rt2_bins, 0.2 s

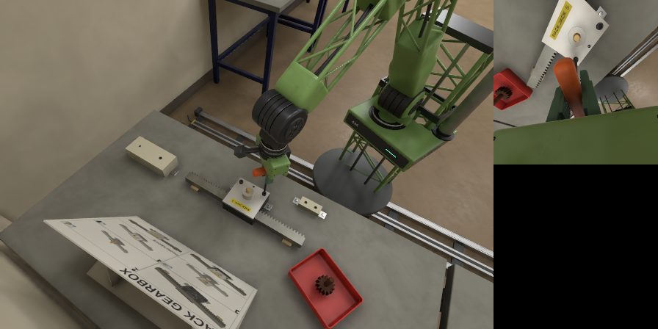R 811 71 139, 0 0 -100, -25 -97 0, 17. Base. Camera 1104 368 763, -35 -48 -81, -84 55 4

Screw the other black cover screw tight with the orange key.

0 128 128 124 127 128 135 255 128 128 128
